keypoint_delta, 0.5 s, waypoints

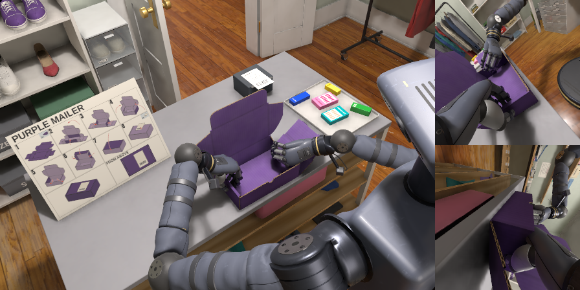R 121 950 841, -55 48 68, -78 -1 -62, 0, tips 16 40 123, 21 52 126, 3 51 124, -12 49 122, -27 49 109. L -43 937 704, 0 100 0, -86 0 -51, 13, tips 17 -36 122, 21 -64 125, 4 -64 125, -13 -63 121, -28 -63 109. Base. Camera 988, -6 73 68, 100 8 0

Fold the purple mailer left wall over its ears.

R500510501497493500497493500t503532483i498478489m501492495r501496498l500500500 L482500490545500527522493515t503472486i499516494m500508497r500503499l500500500 B500500500
